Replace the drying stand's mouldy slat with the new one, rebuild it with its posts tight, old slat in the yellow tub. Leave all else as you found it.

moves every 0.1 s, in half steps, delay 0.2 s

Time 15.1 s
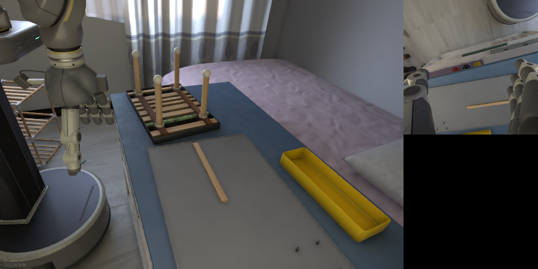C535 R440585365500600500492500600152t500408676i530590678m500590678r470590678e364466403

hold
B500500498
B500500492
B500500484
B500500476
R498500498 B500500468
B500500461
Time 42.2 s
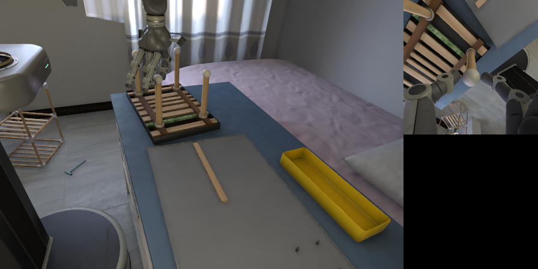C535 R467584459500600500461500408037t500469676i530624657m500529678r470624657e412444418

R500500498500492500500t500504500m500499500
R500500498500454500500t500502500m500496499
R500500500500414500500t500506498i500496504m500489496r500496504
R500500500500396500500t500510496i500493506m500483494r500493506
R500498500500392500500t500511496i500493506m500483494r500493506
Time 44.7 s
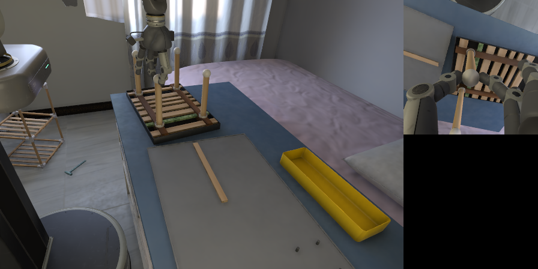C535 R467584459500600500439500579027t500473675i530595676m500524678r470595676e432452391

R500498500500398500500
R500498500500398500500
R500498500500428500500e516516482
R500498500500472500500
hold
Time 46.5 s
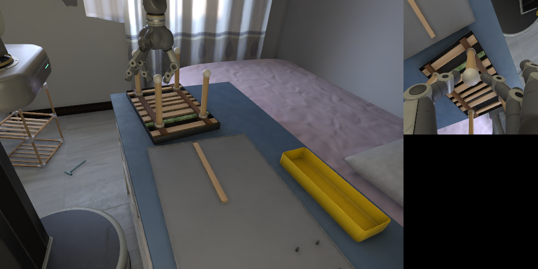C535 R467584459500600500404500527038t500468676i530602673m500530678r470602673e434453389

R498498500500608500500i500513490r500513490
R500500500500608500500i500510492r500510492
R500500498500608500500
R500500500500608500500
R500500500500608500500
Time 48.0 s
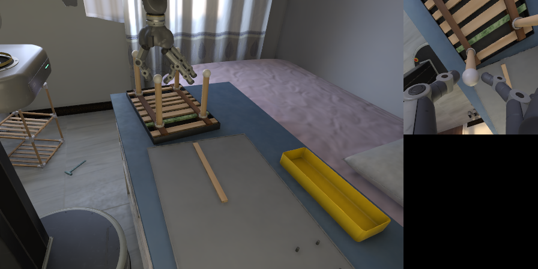C535 R467584459500600500597500476040t500467676i530624657m500531678r470625657e418445409

R500500500500606500500
R500500500500606498500
R500500500498608498500
R500500500500608500500
R500500500500608500500
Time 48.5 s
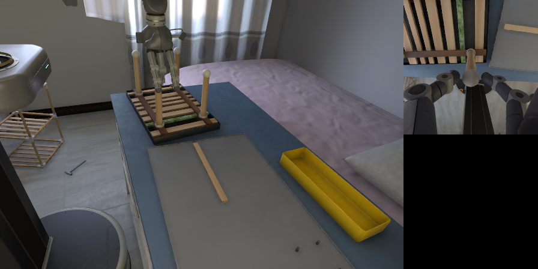C535 R467584459500600500529500404040t500467676i530625657m500531678r470625657e414444415

R500500498500584500500e492500510
R500498500500538500500
hold
R500500500
hold
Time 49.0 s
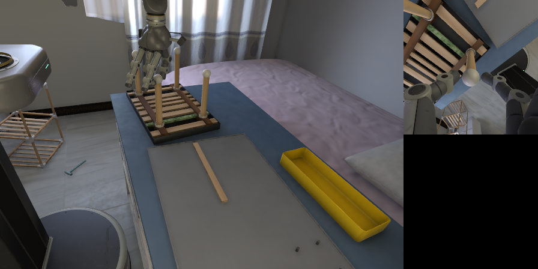C535 R467584459500600500460500408040t500467676i530625657m500531678r470625657e411444419

Rt500505500m500495500
hold
R498500500t500505500m500495500
Rt500505500m500495500
Rt500505500m500494500
R500500500t500502500m500496499
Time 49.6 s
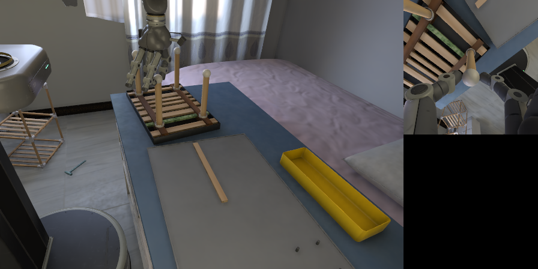C535 R467584459500600500461500408033t500471676i530625657m500527678r470625657e411444419

R500500500500476500500t500506498i500495504m500490496r500495504
R500500500500432500500t500510496i500493506m500483493r500493506
R500500500500402500500t500511496i500492506m500482493r500492506
R500500500500392500500t500512496i500492506m500481493r500492506
R500498500500390500500i500492506r500492506
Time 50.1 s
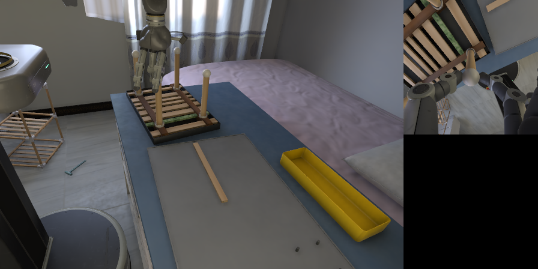C535 R467584459500600500494500400027t500474676i530619661m500524678r470619661e412444418

R500498500500392500500i500492505r500492505
R500500500500392500500i500492505r500492505
R500498500500392500500i500492505r500492505e519502474
R500498502500392502500i500492505r500492505
R500500502500392502500i500492505r500492505
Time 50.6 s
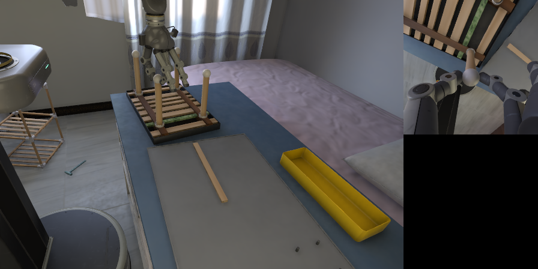C535 R467584459501600499583499445027t500474675i530607669m500524678r470607669e415444413

R500498502500392500500i500492504r500492504
R500498502500392500500
R500500502500392502500
R500498502500392502500
R498498502500392500500
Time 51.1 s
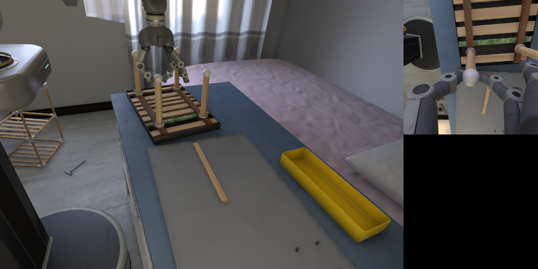C535 R467584459500600499590500544027t500474676i530596676m500524678r470596676e420445407

R498500502500392500500
R498498500500392502500e523512470
R498498500500392502500
R498500500500392500500
R498500500500392500500
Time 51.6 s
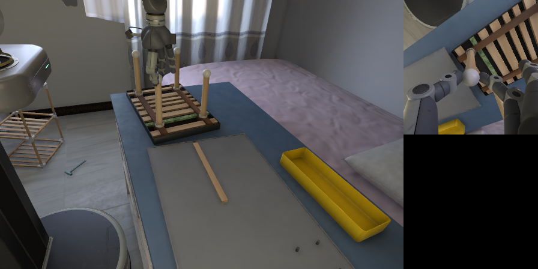C535 R467584459500600500507500600027t500474676i530596676m500524678r470596676e425447400

R498498500500392502500
R498498500500390502500
R498498500500392500500
R498500500500396500500e525518473
R498498500500396500500
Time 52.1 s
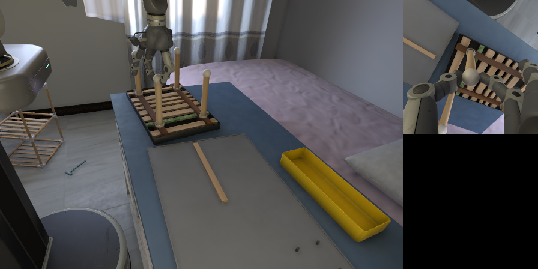C535 R467584459500600500417500556027t500474676i530596676m500524678r470596676e430451393

R498498500500396500500
R498498500500414500500
R500498500500454500500
hold
hold
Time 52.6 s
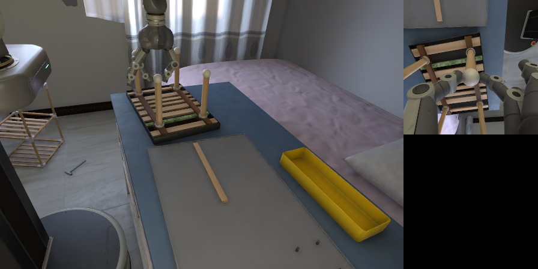C535 R467584459500600500404500472027t500474676i530596676m500524678r470596676e436455386

Rt500510497i500499501m500484495r500499501
Rt500504499i500499500m500493498r500499500
Rt500499500i500500499m500501500r500500499
R500500500500508500500t500498500i500501500m500502500r500501500
R500500500500544500500t500497500i500501500m500503500r500501500
R498500500500582500500t500496500m500503500
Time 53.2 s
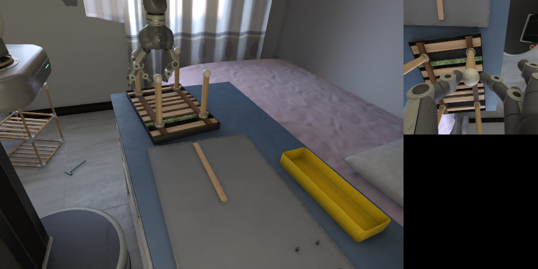C535 R467583459500600500404500471030t500472676i530595676m500526678r470595676e436455386

R498500498500600500500t500495500i500511494m500504500r500511494e482484522
R500500500500604500500t500497500i500517490r500517490
R502498500500606500500t500498500i500519488r500519489
R500498500500608500500i500516489r500516489
R498500500500608500500i500512491r500512491
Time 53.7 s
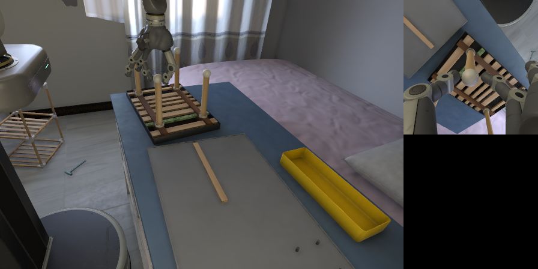C535 R467584459500600500414500550039t500467676i530609669m500530678r470609669e432452391

R498500498500608500500r500507494
R500500500500608500500i500504496r500504496
R500500500500608500500e484492522
R500498500500606500500
R500498498500606500500
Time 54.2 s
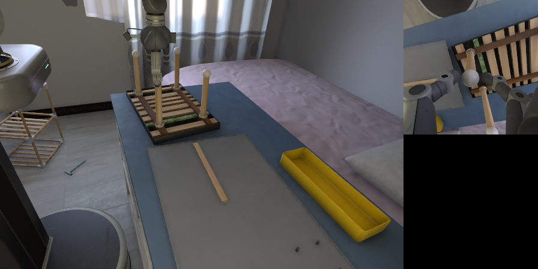C535 R467584459500600500500500600040t500467676i530623658m500531678r470623658e426448399

R500500500500608500500
R500500502500608500500
R500500500500608500500
R500500498500608500500
R498500498500608500500
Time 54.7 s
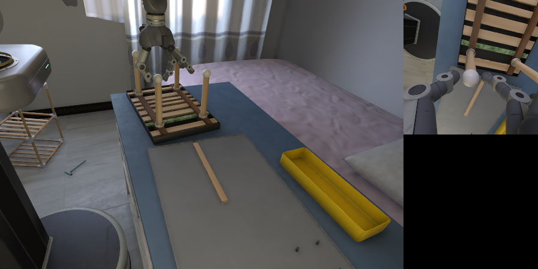C535 R467584459500600500581500559040t500467676i530624657m500531678r470624657e421446405

R500500500500608498500
R500500500498606498500e488498516
R500498502500606500500
R500500500500608500500
R500500500500608500500
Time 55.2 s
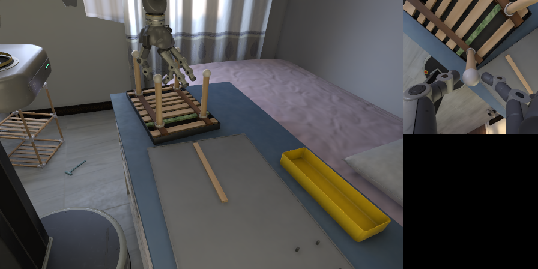C535 R467584459500600499587500451040t500467676i530624657m500531678r470624657e417444411

R500500500500608500500
R500500500500608498500
R500500500500606498500
R500500500500604500500
R500500500500572500500
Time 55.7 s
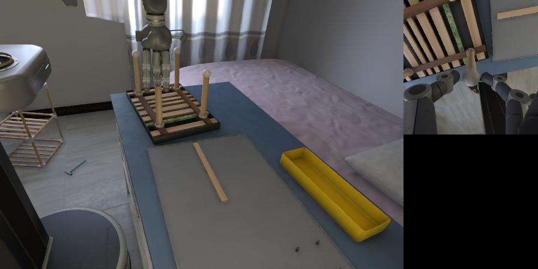C535 R467584459500600500512500401040t500467676i530624657m500531678r470624657e413444416

hold
hold
hold
R500498500t500505500m500494500
R500498498
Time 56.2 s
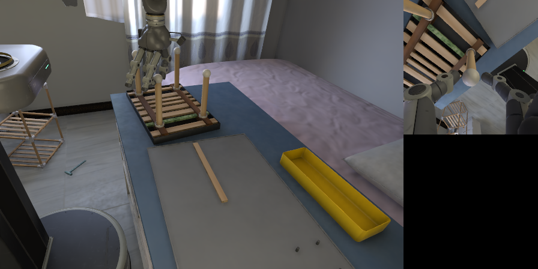C535 R467584459500600500461500408040t500467676i530624657m500531678r470624657e410444419

R500498498t500505500m500494500
Rt500505500m500494500
R500500500500502500500t500501500m500498500
R500500500500494500500t500504499i500499502m500493498r500499501
R500500500500454500500t500508497i500496504m500487495r500495505
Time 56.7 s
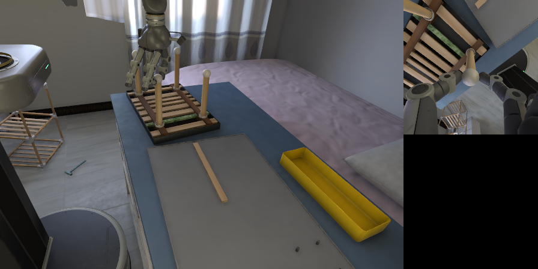C535 R467583459500600500461500408030t500472676i530624657m500525679r470624657e410444419

R500500500500412500500t500512496i500493506m500482493r500493506
R502498500500394500500i500493506r500492506
R500498500500392500500t500512496i500492506m500482493r500492506
R500498500500392500500i500492506m500482494r500492506e519500476
R500498500500392500500i500492506r500492505
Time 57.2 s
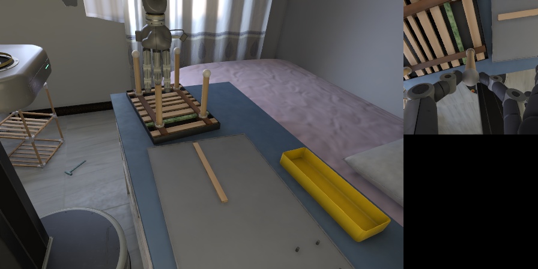C535 R467583459500600500525500403027t500473676i530618663m500523678r470616664e412444417

R500498500500392502500i500492505r500492505
R500498500500392502500i500492505r500492505
R500498502500392500500i500493504r500492505
R500498500500392500500i500493504r500492504
R498498500500390500500
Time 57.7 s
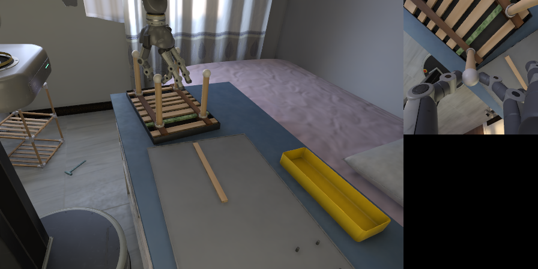C535 R467583459500600500593500463027t500473675i530606671m500523678r470606671e417444411

R498498500500390502500i500496502r500496502
R498498500500392502500i500497501r500496502e521508472
R498498500500392500500
R498498500500392500500i500497501
R498498500500392502500
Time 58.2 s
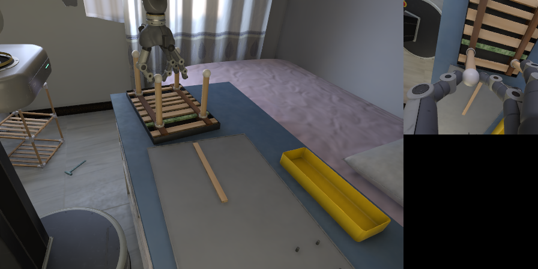C535 R467583459500600500572500570027t500473675i530598675m500523678r470596676e421445405

R498498500500392502500
R498498500500392500500
R498498500500392500500
R498498500498392500500e523514470
R498498498498392500500
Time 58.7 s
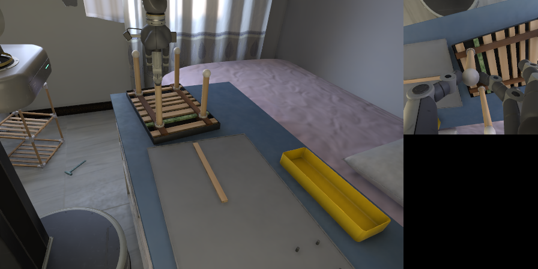C535 R467583459500600500476500597027t500473675i530596676m500523678r470595677e426448398

R498498498500392500500
R500498498500394500500
R500498498500396500500
R500498498500398500500
R500498498500400500500
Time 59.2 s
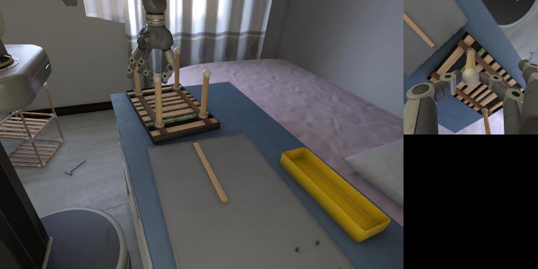C535 R467583459500600500408500539027t500473676i530596676m500523678r470595677e432452390

R500498500498432500500
hold
R500498500500496500500
hold
hold
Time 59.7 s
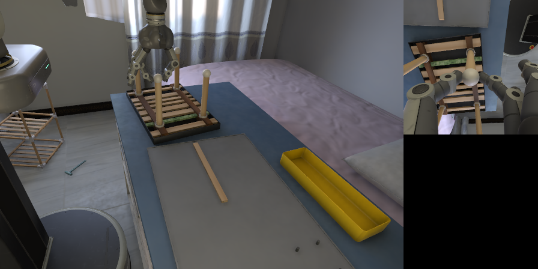C535 R467583459500600499405500470027t500473675i530596676m500523678r470595677e436455386

Rt500509497i500499500m500484494
Rt500504499m500493498
Rt500499500i500501500m500501500
R500498498500508500500t500498500i500501500m500502500
R500498498500544500500t500497500m500503500
R500500500500584500500t500496500m500503500
R498500500500602500500t500495500i500512494m500505500r500512493e482484522
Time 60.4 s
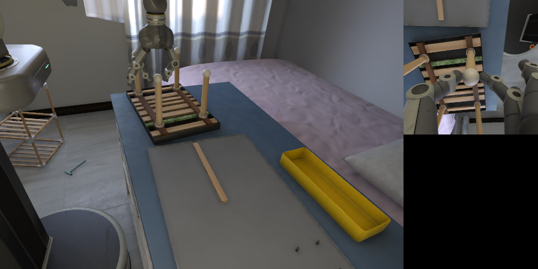C535 R467583459500600500404500472031t500472676i530596676m500526678r470595677e436455386

R498500500500602500500t500497500i500517490r500518490
R500498498500604500500i500520487r500523486
R500498500500606500500i500515489r500518488
R500500502500608500500i500512491r500511491
R500500500500608500500i500507494
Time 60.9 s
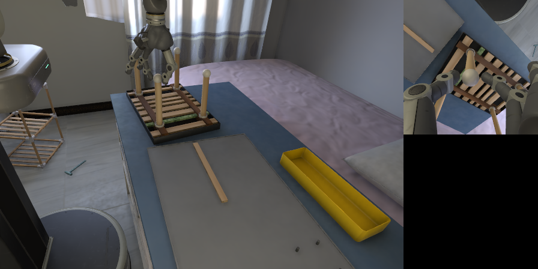C535 R467583459500600500413500550040t500467676i530609669m500531679r470608669e430451392

R500500500500608500500i500504497r500504496e481490524
R500500500500608500500
R500500500500608500500i500501499r500505496
R500498500498608500500
R498498500498608500500r500504496
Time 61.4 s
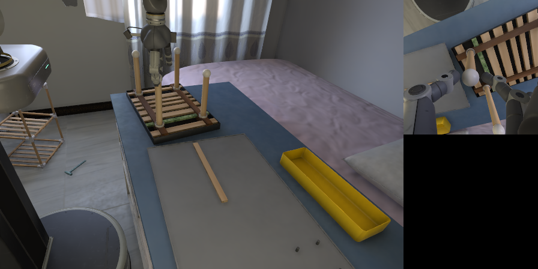C535 R467583459500600500510500599041t500467676i530625657m500531679r470620661e425447399

R498500500500608498500i500503497
R500500498500608498500r500501499
R500500498500608500500e488496516
R500500500500608500500
R500500500500606500500i500504496
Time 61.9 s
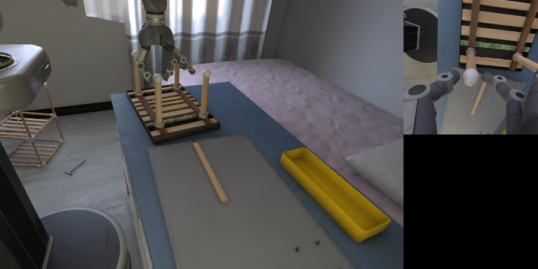C535 R467583459500600499591500541041t500467676i530622660m500531679r470625657e419445407

R500498502500606498500
R500500500500608498500
R500500500500608500500
R500500500500608500500
R500500500500608498500
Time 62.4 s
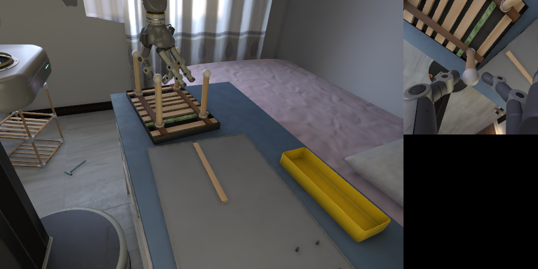C535 R467583459500600500587500451041t500467676i530622660m500531679r470625657e415444412

R498500500500608498500
R500500500500608500500e490498514
R500500500500604500500
R502500500500570500500
R500500500500526500500
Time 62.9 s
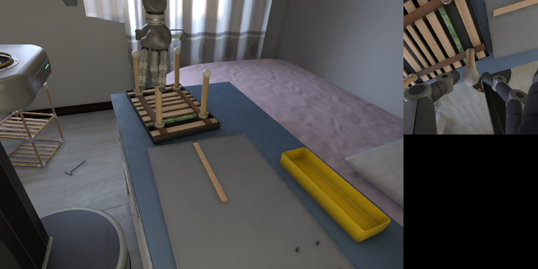C535 R467583459500600500491500400041t500467676i530622660m500531679r470625657e412444417

hold
hold
Rt500503500i500503497m500496500
Rt500505500m500494500
Rt500505500m500494500
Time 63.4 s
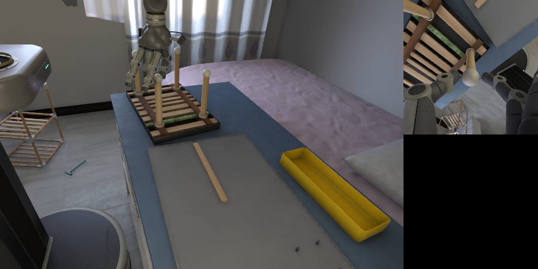C535 R467583459500600500460500408041t500467676i530622660m500531679r470625657e411444419

Rt500505500m500494500
Rt500505500m500494500
R500500500500494500500t500502499m500495498
R500500500500456500500t500506498i500501499m500489496r500495504
R500500500500412500500t500510496i500497503m500483493r500493506
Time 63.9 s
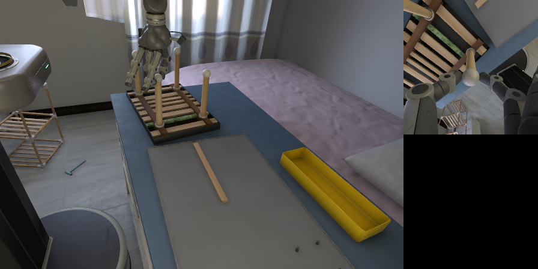C535 R467583459500600500461500408030t500472676i530621660m500525679r470625657e411444419

R500500500500394500500t500512496i500493505m500482493r500493506
R500498500500392500500i500492506m500482493r500492506
R500498500500392500500i500492506r500492506
R500498500500392500500i500492505r500492506
R500498500500392500500m500482494r500492505e517502474
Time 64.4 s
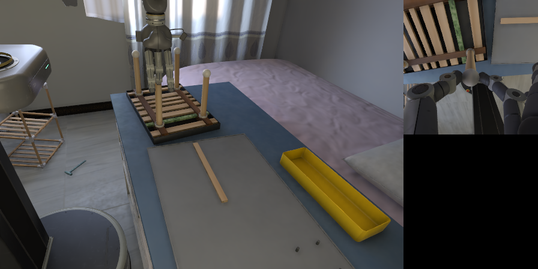C535 R467583459500600500535500406027t500473675i530614666m500524678r470617664e413444415

R500498500500392500500r500492505
R500498498500394502500i500494503r500492505
R498498500500394502500i500493504r500492504
R500498500500392500500
R500498498500392500500i500495502r500496502
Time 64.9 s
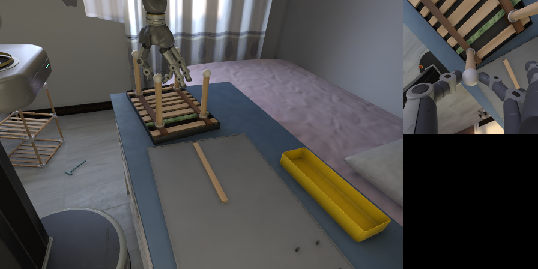C535 R467583459500600500598500482027t500473675i530605671m500524678r470604672e417444409

R498498500500394500500r500496502
R500498500500392502500i500497501r500496502
R500498498500392502500e523508472
R500498498500394500500
R498498498500392500500
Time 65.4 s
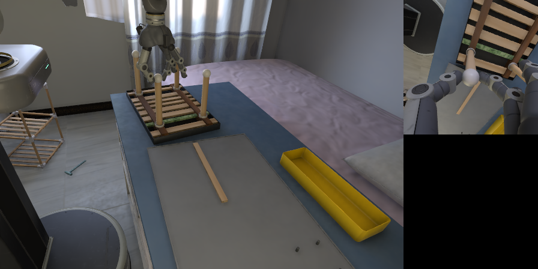C535 R467583459500600500565500576027t500473675i530597675m500524678r470596676e421446404

R498498500500392500500
R500498500500394500500
R500498498500392500500
R500500500498392500500e525516471
R500500500498394500500
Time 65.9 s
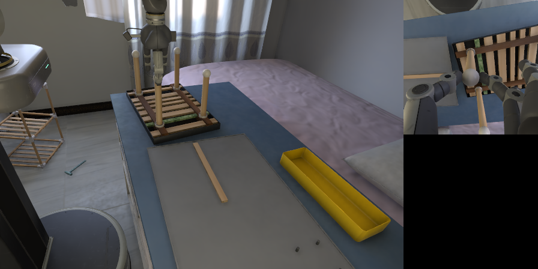C535 R467583459500600500468500595027t500473675i530596676m500524678r470595676e427448397

R502500500500396500500
R500500500500396500500
R500500500500398500500
R500500500500400500500
R500496498500432500500
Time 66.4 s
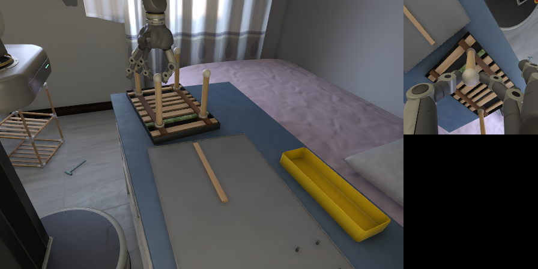C535 R467583459500600500403500523027t500473675i530596676m500524678r470595676e433452389

R500494500
hold
R500498500
R500498498500500500500
hold
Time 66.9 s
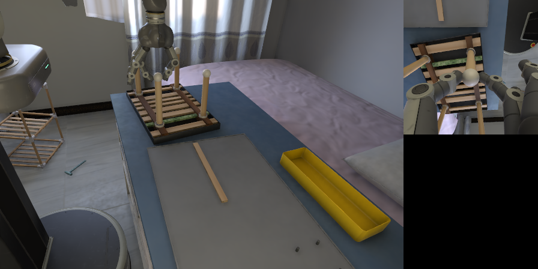C535 R467582459500600500404500473027t500473675i530596676m500524678r470595676e435454386

hold
R500490500
R500476500
R502456490500506500500
R508442478500512500500
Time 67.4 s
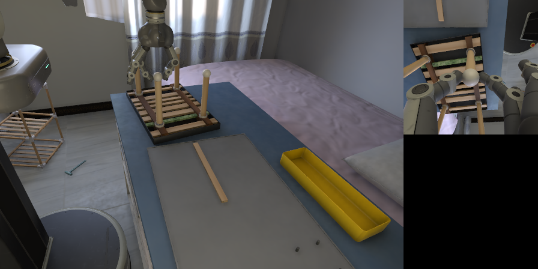C535 R467581459500600500404500473027t500473675i530596676m500524678r470595676e434454385

R519454452500526500500
R530480425500540502500e467484465
R538498403500552502500e471488461
R544506391500560500500e471490465
R545508387498562500500e475492469
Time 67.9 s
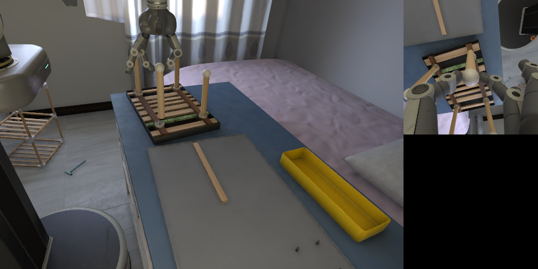C535 R471570449500600500400500492027t500473675i530596676m500524678r470595676e425448379

R545508387498562500500
R545510387500560500500
R545508385500560500500
R545508385498562500500
R545508387498562500500
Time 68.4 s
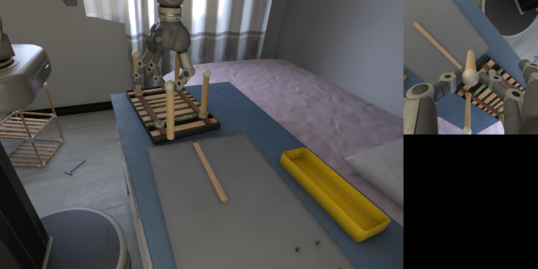C535 R482572421500600500410500544027t500473675i530596676m500524678r470595676e418446370

R545508387498560498500
R545508387498560498500
R545508387498562500500
R545508387500562500500e517524464
R545508387500562498500e519526462
